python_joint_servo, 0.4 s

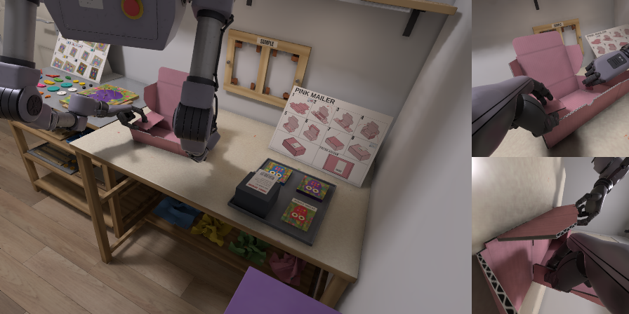R joints -37 -4 84 -67 32 -23, 281 -147 41, 84 -14 -52, 19 98 4, 0, tips 12 39 123, 21 50 126, 5 51 125, -12 43 56, -28 40 51. L joints -32 4 91 -95 46 97, 256 79 75, 8 -52 -85, -79 48 -37, 32, tips 21 -42 120, 24 -90 125, 5 -89 123, -11 -40 67, -27 -38 60. Torso joints 692. Base. Camera -765 -271 676, 82 -6 -56, 1 -99 12
right.servo_j([-0.642, -0.068, 1.471, -1.165, 0.559, -0.401])
right.gripper.move(0.000)
right.move_thumb(0.012, 0.039, 0.123)
right.move_index(0.021, 0.050, 0.126)
right.move_middle(0.005, 0.051, 0.125)
right.move_ring(-0.012, 0.043, 0.056)
right.move_little(-0.028, 0.040, 0.051)
left.servo_j([-0.555, 0.078, 1.590, -1.652, 0.798, 1.697])
left.gripper.move(0.032)
left.move_thumb(0.021, -0.042, 0.120)
left.move_index(0.024, -0.090, 0.125)
left.move_middle(0.005, -0.089, 0.123)
left.move_ring(-0.011, -0.040, 0.067)
left.move_little(-0.027, -0.038, 0.060)
torso.move(0.692)
base.move(0.000, 0.000, 0.000)

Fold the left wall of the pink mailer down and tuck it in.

right.servo_j([-0.641, -0.070, 1.460, -1.167, 0.556, -0.402])
right.move_thumb(0.020, 0.073, 0.106)
right.move_index(0.019, 0.031, 0.116)
right.move_middle(0.005, 0.035, 0.115)
left.servo_j([-0.546, 0.077, 1.561, -1.699, 0.786, 1.735])
left.gripper.move(0.062)
left.move_thumb(0.017, -0.012, 0.122)
left.move_middle(0.005, -0.088, 0.123)
torso.move(0.690)
